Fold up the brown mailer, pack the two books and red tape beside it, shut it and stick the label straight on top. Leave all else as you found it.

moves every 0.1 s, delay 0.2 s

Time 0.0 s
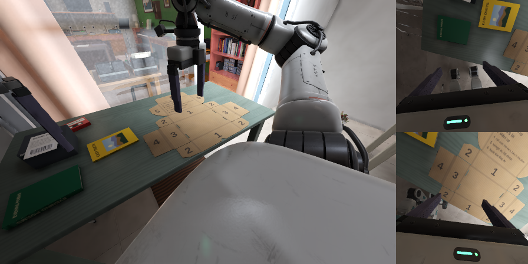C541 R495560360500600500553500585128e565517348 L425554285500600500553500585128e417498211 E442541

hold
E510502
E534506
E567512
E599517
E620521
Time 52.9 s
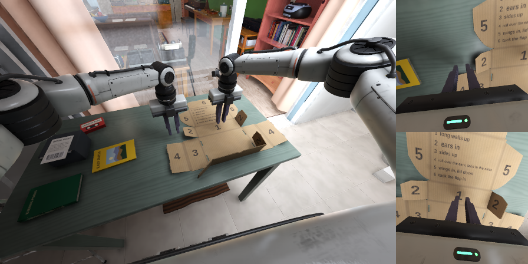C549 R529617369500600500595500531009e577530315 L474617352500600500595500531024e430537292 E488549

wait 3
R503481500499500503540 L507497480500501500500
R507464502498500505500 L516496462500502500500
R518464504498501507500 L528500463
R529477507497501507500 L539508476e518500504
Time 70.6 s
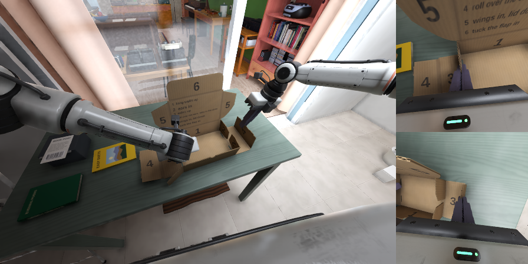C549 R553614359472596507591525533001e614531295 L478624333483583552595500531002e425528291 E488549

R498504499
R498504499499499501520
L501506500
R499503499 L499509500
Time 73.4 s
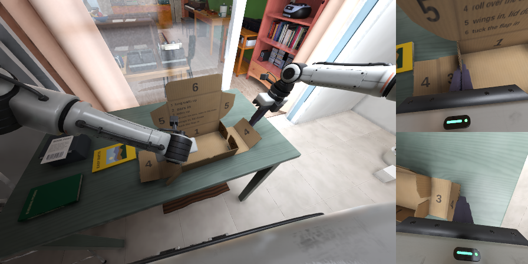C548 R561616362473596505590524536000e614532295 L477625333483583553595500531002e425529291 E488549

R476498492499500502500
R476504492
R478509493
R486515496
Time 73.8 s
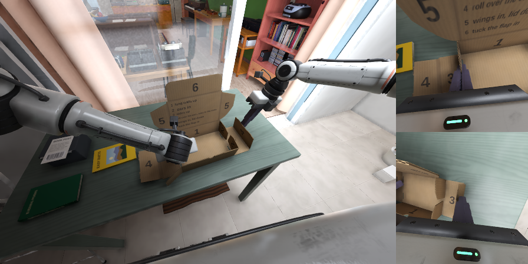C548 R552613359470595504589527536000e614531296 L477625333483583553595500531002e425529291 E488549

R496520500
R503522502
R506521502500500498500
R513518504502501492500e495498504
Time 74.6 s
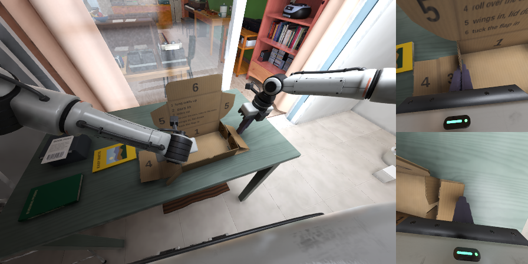C548 R554626359486599510593510534000e609531300 L477625333483583553595500531002e425529291 E488549

R505504504e499503501
Re500502500
hold
hold
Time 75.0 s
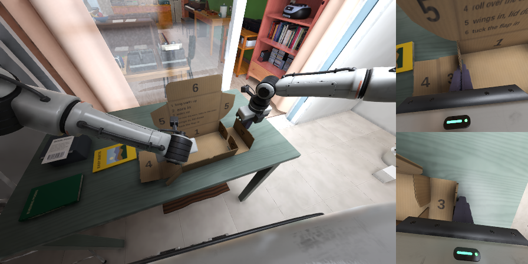C548 R555627360495599513594501534000e607531302 L477625333483583553595500531002e425529291 E488549

hold
R492504498
R482503495
R482502495 L499510500
R490500498
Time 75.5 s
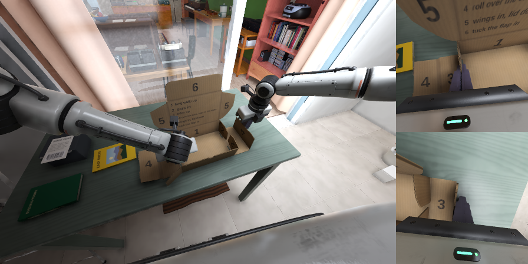C548 R555627360496599513594500533000e607531302 L477625333483583553595500531002e425529291 E488549

R492495498
R492489498499500503500
R489483498497499508500
R487481497496498513525
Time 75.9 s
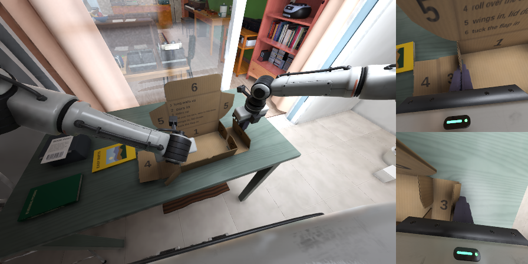C548 R552625359497599514594498533000e606530302 L476625333482583553595500531002e424529291 E488549

R490484494497497517500
R494489491499496519540
R495493490500496520540
R493494490500496520540
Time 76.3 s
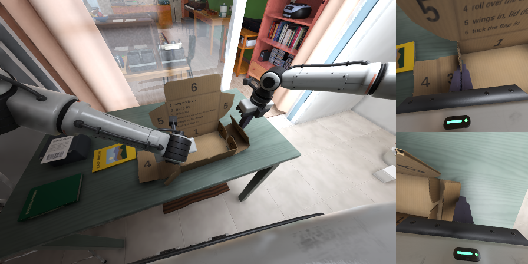C548 R551618358480597510592515535000e614532296 L476625333482583553595500531002e424529291 E488549

R484497485499495519538
R479500480500493518500
R483491484505495516500
R489482483508496513500
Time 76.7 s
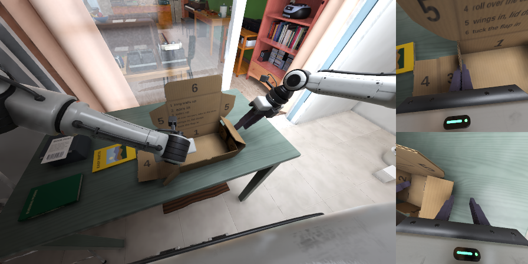C548 R547615353453588509582540540054e622537287 L477625333483583553595500530002e425529291 E488549

R489485487507498507500
R485494491504501501500e503496494
R476500485502502498500e498494501
R471503476501501496496e496494506
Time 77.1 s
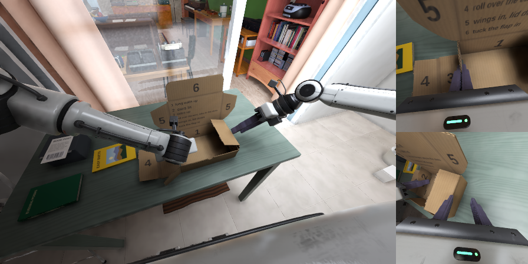C548 R542609347440579515574547548054e627538279 L477625333483583553595500530002e425529291 E488549

R472507477500501494500
R483508492502503492500
R494506500504505489500
R498507502505507486500
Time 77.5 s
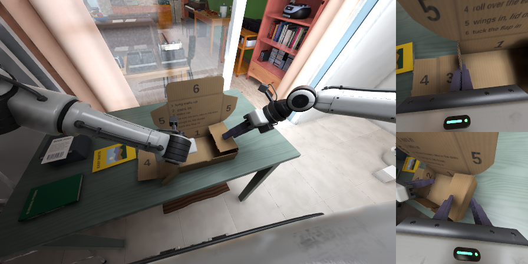C548 R532610339446582519578541547055e626536281 L477625333483583553595500530002e425529291 E488549

R498507503505508485500
R499507503505508484500
R499506503505508484500
R499507503505507485490e471490527
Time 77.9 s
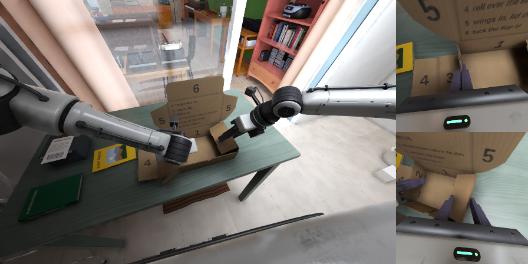C548 R530612339465589530588521542051e620533289 L477625333483583553595500531002e425529291 E488549

R502510504504504491500
R504514504501502497482
R506517503
R505517501499500500490
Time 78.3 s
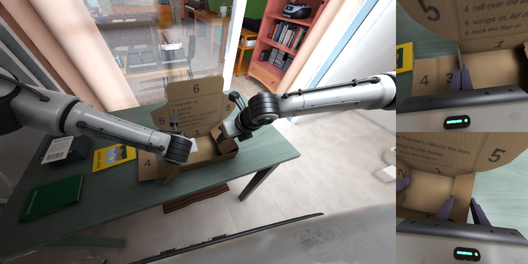C548 R530615340486591539594500534051e610530299 L477625333483583553595500531002e426529291 E488549

R507517502499499500490
R508515502499499500490
R508511501500500500488
R507508499
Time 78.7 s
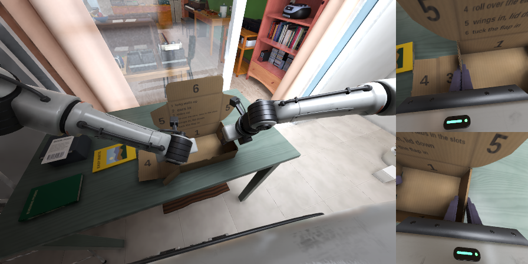C548 R532620341487591539594500533023e610533299 L477625333483583553595500531002e425530292 E488549

R505506498500500500497
hold
hold
R502504500
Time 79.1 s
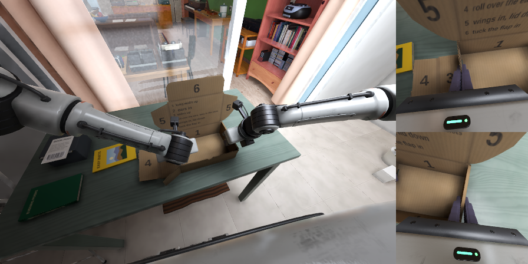C548 R535622341487590541595499533010e612534298 L478625333483583553595500531002e426529291 E488549

L497509499499499501514
R501504501 L498505499499500501500
R500504501500500500504 L498500499
L498499500
L499496500499501500521
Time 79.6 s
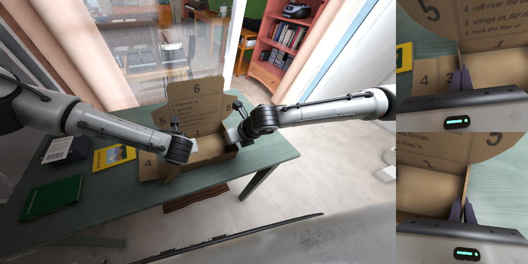C548 R534622341487590541595499532010e612534298 L478625333483583553595500531002e426529291 E488549

L502478496495501499500
R500502500500499500496 L504460490491501497500e487471491
L505452487489501496500e485467488
L508454489488501496500
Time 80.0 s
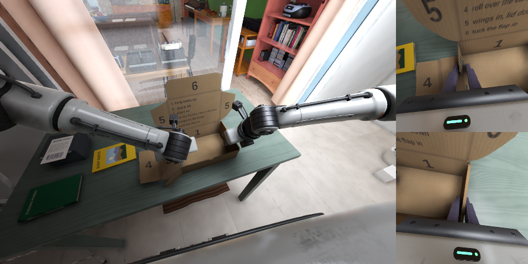C549 R534623341487590541595499532014e612535298 L478618331484586549596501530026e422522289 E488549

L523467498489502493500
L539482507492503489500
L549493512494503487500
L552498516495503486474e518514509
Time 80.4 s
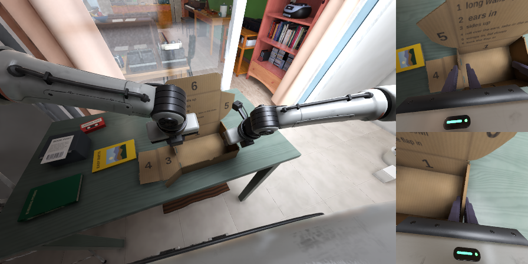C548 R534623341487590541594499533011e612535298 L485601328494594535596496527026e420517287 E488549

L553501518495503485500e520517509
L552502520495503485500e522521509
L550504522496503486500
L549506524496502486500
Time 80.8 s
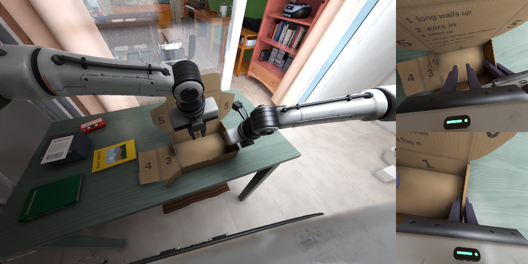C549 R534623341487590541594499533011e612535298 L508600335515595526595479524025e430525291 E488549

L545512523496502486500
L538517520497502488500
L522519512499501493500
L507518505
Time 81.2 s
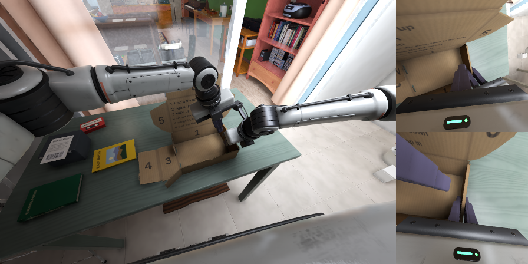C549 R534623341487590541594499533011e612535297 L528604344534592518590462523000e442537293 E488549

L499518501e499506500
L496521500
L495526499
L495530499
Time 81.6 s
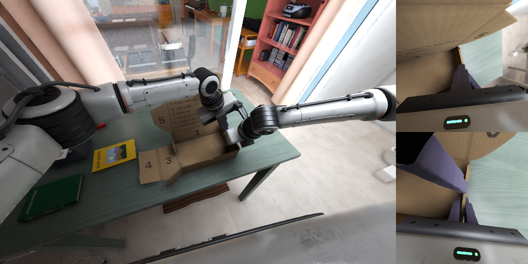C548 R535623341487590541595499533011e612535298 L532608346540590518587457522000e442540294 E488549

L495531499
hold
hold
L497524500
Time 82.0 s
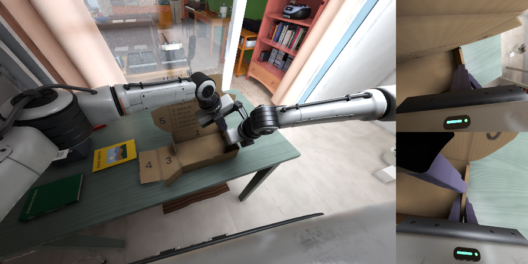C548 R535623342487590541595499533011e612535298 L532609347542589519586455522000e441541294 E488549

L498510500
L500496500
L501493501
hold
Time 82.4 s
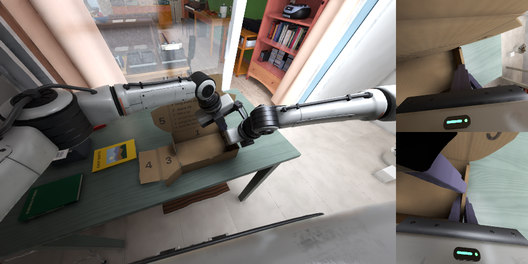C548 R535623341487590541594499533011e612535298 L531609346541589518587456522000e441541294 E488549

hold
hold
hold
hold
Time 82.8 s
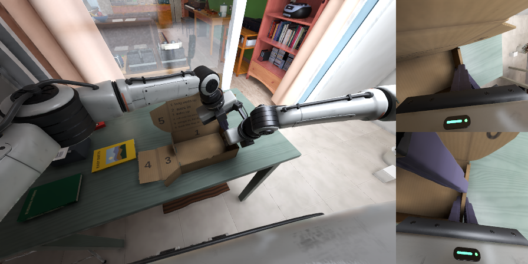C549 R534623341487590541594499533011e612534297 L532607346538591517588458523000e443539293 E488549

hold
R501500499
hold
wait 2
R502510492499501500500e501502500 L481491492500499502500
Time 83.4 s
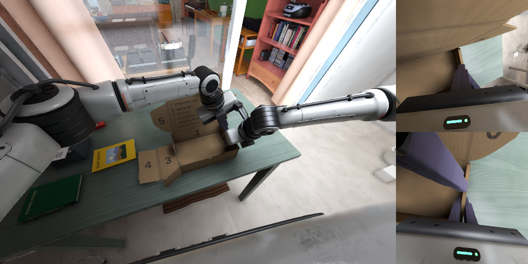C549 R535623340487590541594499533011e612535297 L532607346538591518588459523000e443539293 E488549

R504519485499502501500e502505499 L463483483500499505500
R503515487e501506499 L460488471500498507500
Re500505500 L467498461499498507500
L469503457499499507500
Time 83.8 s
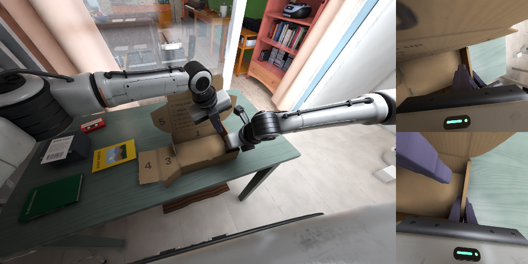C548 R535625338486590542595500532010e613535297 L522603341534592519590463524000e436535293 E488549

L469503456499499507500e473482491
L470503456499498507500e478482491
L470503456498498507500e481485491
L469503456498498507500
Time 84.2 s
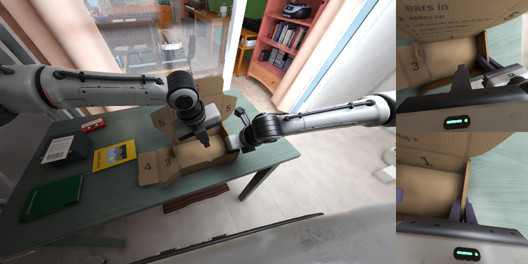C548 R535625337486590542595500531010e613536297 L507604320523595520593472526000e420526289 E488549

L469503457499499507500
L470506458499499507500
L471513461498498507500
L473525476e487505495
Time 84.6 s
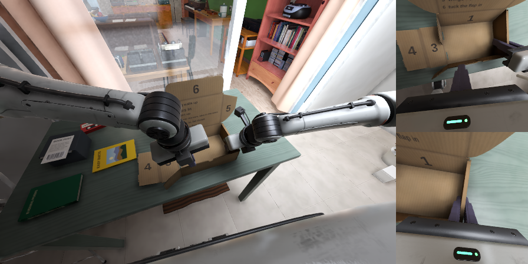C548 R535625337486590542595500531010e613536297 L495604304514597520594480528000e413522286 E488549

L473533493e483514494
L467526509e474514488
L464513522e468506482
L476504536e483502489
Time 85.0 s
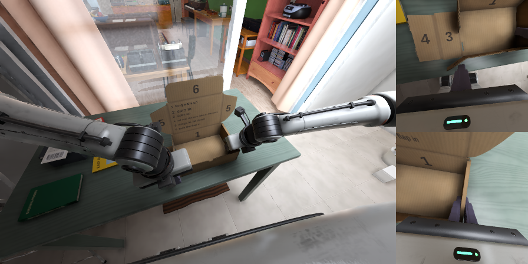C548 R535625337486590542595500531010e613536297 L482615296509598519594485530000e407524283 E488549

L493501545e503503502
L515500543496500499500e520505514
L531500533492501498500
L535500516493501498500
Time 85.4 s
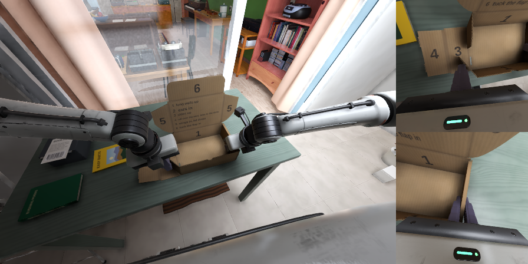C548 R535625337486590542595500531011e613536297 L475617312510598517594486530000e399526280 E488549

L532500501495500498500
L528500493496500498500
L525501491497500498500
L515501494
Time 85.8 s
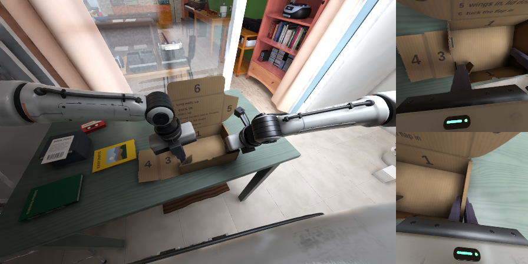C548 R535625337486590542595500531011e613536297 L489617316512599507594486530000e412530287 E488549

R502512497497500499504 L502501499
L479500508500500501500
L459500513501500503500e474494488
L450498506502500504500e468490483
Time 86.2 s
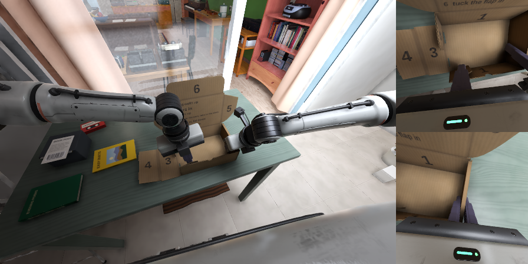C548 R535625337487590542595499531011e613536297 L493617314514599505594486531000e416531289 E488549

L449496495501500504500e465490479
L449495490501500504500
L449495489502500504500
L449495488501499505500
